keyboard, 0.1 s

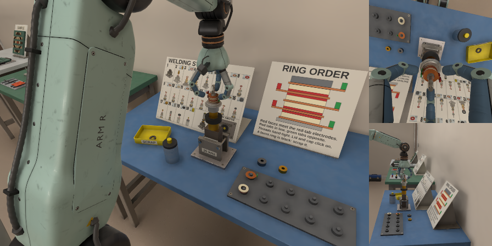R 65 303 586, 0 100 0, -59 0 81, 52, tips 0 -34 135, 29 17 135, -29 17 135. Base. Camera 559, -5 57 82, 100 8 0

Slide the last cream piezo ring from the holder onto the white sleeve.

> r1
